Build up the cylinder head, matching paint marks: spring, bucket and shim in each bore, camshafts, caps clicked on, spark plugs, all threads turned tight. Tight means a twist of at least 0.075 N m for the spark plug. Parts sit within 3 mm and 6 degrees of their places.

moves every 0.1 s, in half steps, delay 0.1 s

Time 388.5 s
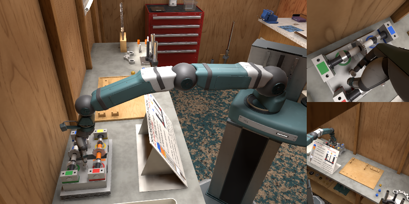C536 R435678402523584451440552561010t516528624i516562625m507545563e528597424

R494498489522390520500
R498498488525390519500
R499498485527390518500
R501498485529392516500
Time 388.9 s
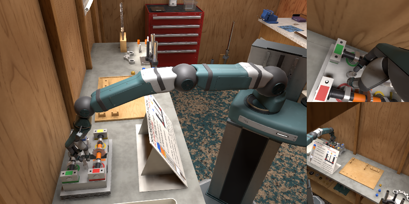C536 R434678401534594492406535502010t516528624i516561625m507545563e528597422

R504500486532392512500
R506500487533390510500t499500500i499502500m500499505
R509502489534390506500t499501500m500499504
R510502492534392501500i499503501m499499507
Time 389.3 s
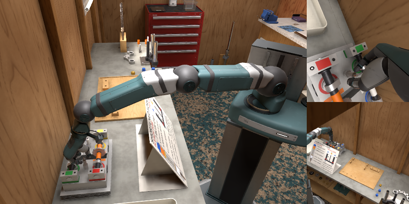C536 R435678400515592537428536440010t515528624i515562625m507544566e529597419

R511504494534392499500
R511502494532390495500m500501504
R512502498532390494500m500501503
R511502501529390492500m500500502
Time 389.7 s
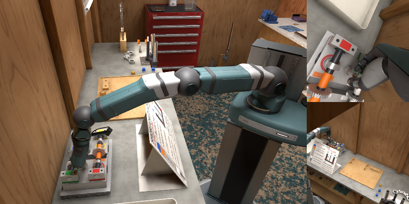C536 R435678400477580555491555417010t515529624i515565626m506544571e530597416

R510502505526390489500m500500502
R511504507525390485500t500505500i501494500m500500502
R509508508520390485500
R504508507513412487500t500505500i501494500
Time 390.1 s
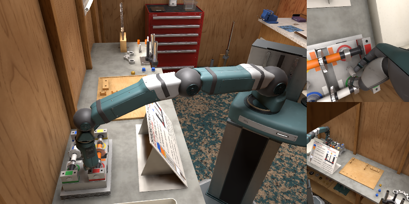C536 R436679400445575536555565448007t515530625i516561626m506544574e530597415

R502506506506456494500t500504499i500496499
Rt500511497i502490497m500500498
Rt500517494i502485494m500500497
Rt501519494i503484494m500500497
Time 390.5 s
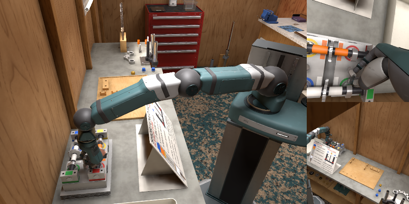C536 R436679400441576526566565462005t516531625i516559625m507544572e530598415

R497504499497526503500i503485494m500500497
R496504495491568510500t500517494m500500497
R494504494484600514500m500500497
R492502494479610513500t502518494i502486495m500500497
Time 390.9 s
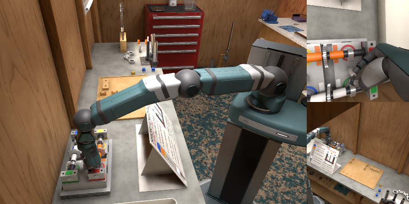C536 R436679400452575544541564435005t514531624i517558625m507544568e530598415

R490500497475610513500
R489500499472610512500i501487495m500500497
R490500501470610510500t505518494m500500497
R489500504468610506500
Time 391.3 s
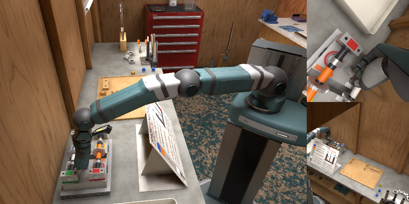C536 R435679400487583554474550417003t512533624i516558625m507544565e530598416

R489500506467610503500t507517495m500501498
R490500508466610499500
R491500511465610497500
R491502511466610494500
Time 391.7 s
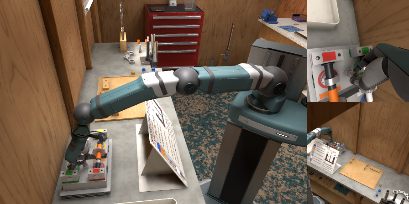C536 R435679400525594523415533460002t514535623i516559625m507545563e529598420

R494502513468610492500
R496502514469608489500t505513495i503485494
R498504513472608486500
R502504512473606484500
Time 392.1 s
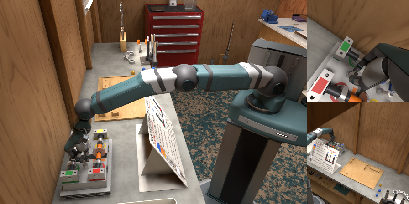C536 R434679401534592482409537517002t516534623i516559625m507545563e528597423

R504504511476608481500
R505502509480608477500
R508502506484608478500
R510502503487608479500
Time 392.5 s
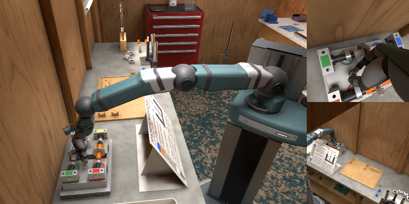C536 R435679402517582446452555568004t516532624i517558625m507545563e528598425

R511502501491610480500t502517495i501487495
R512502498494610481500
R509500497497586486500t501509498i501493498
R505500496500544494500t501501499i501500500
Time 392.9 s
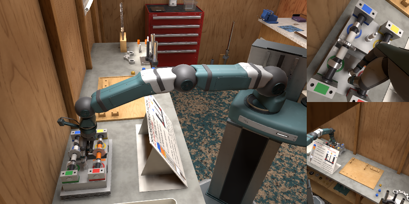C536 R435679402483579441517561577005t516531624i516558624m507545563e528598423

Rt501499499i501503500
R501500497t500499499
hold
hold
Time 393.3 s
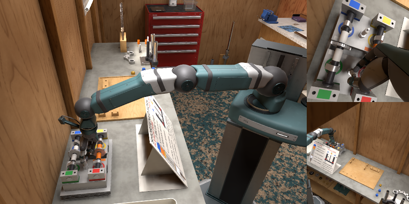C536 R436679402480579442522561576008t516529624i517560624m507545563e528598423

R497498499499480504500
R494494500501446510500t499502500i498502500m499499511
R492492501504424511500t499506499i499498499m500499509
R491494499504422513500t500505499m500499505
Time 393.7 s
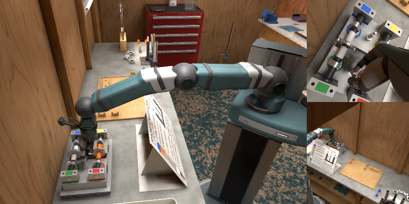C536 R435678402496579439492561579006t515531623i516562624m506543571e528597424

R493498498507422515500m500500498
R493496498510422516500t500503499i500496499m500500497
R494500496511420515500t500504499i501495499m500500497
R494504494513418514500t500504499i501494499m500500497
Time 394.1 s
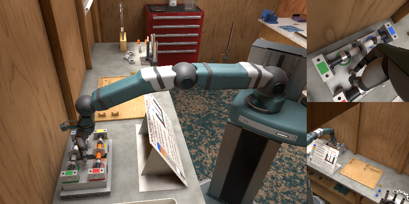C536 R435678402521584449443553563003t516534623i516560624m507544569e528597424

R496506493511436513500t500506499i501494499m500500497
R498506494506468506500t500508498i501494498m500501498
Rt500509498i501493498
Rt500510498m500501499
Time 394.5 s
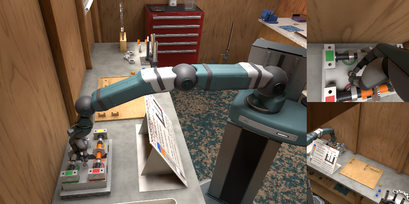C536 R434678402530587461424546546002t516534623i516558624m507545565e528598424

Rt500511497i501492498m500500499
Rt500512496i501491497
Rt500512496i502490497m500500499
R502508499497522497500m500500499
R505508503490558489500
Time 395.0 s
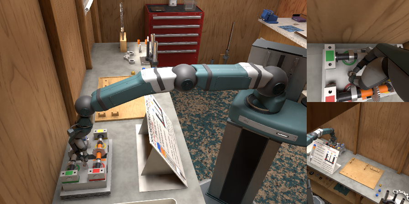C536 R434678402529587461425546547001t516534623i516558624m507545564e528598424

R508510504486584484500m500500499
R510510503487592481500t502513496i501489496
R511508502489594480500
R513508500492596482500
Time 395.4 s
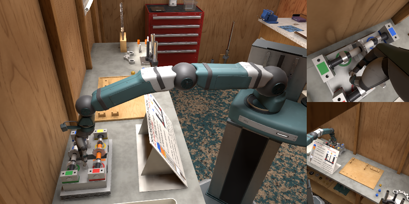C536 R435678402508581441467558575002t513533623i516557624m507545563e528597424

R514508497494596483500
R515506495497596484500t506515495i501491496
R514506491497596486500
R511504490501594489500t509515495
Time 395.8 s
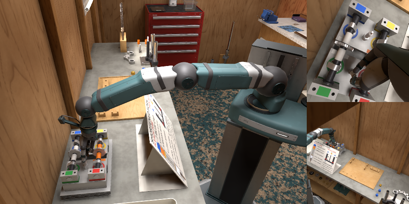C536 R435679402475579444527562574003t510533624i516557624m507545563e528596422

R506502492500550494500t505507498i501495499
R497498499501470502500t500499500i500500501
R491498503501410508500t500496500i500502500
R488498502502390512500
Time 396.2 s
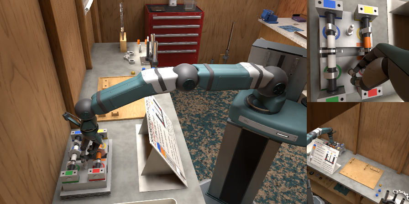C536 R436678402471579446535561571003t510533623i516559625m507545563e528596423

R489500499505388515500
R489500498508388518500i500499500
R490498495511388520500i500498500
R491498492513388521500t500500501
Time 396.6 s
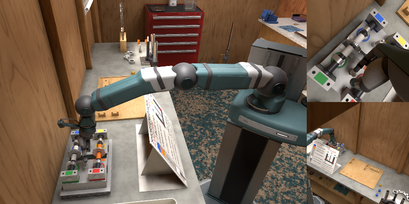C536 R435678402511581442464557574007t510530623i516561624m507545563e528597424

R494498489518388521500
R496498489522390520500i500497499
R498496488523390519500
R499498485527392518500
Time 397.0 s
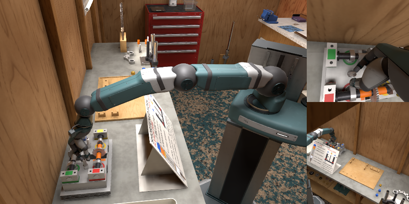C536 R434678401534590475413541527007t510530624i516560624m507545563e528597423

R503498484529390516500
R506500485532392512500
R506500487533392510500
R509502489534392506500i500498500
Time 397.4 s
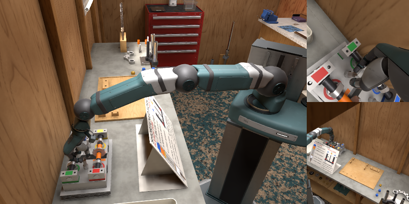C536 R434678400525594522414532461006t510530624i516559624m507545563e529596420

R509502490534392501500
R513504494534392499500i501498500
R511504496533390497500i501498499
R513502500532390494500
